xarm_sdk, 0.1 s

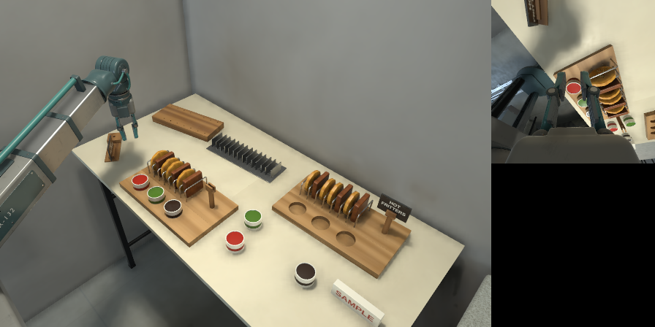R 645 281 935, 0 -1 -100, 91 -42 1, 24. Base. Camera 224 -673 1636, 54 54 -65, 70 -71 0
arm.set_servo_cartesian([645.3, 280.5, 934.8, 179.6, 0.4, 65.1])
arm.set_gripper_position(216)
base.move(0.0, 0.0, 0.0)

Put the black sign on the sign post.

arm.set_servo_cartesian([632.8, 354.1, 916.8, 180.0, -0.2, 59.6])
base.move(-0.2, 0.0, 0.0)
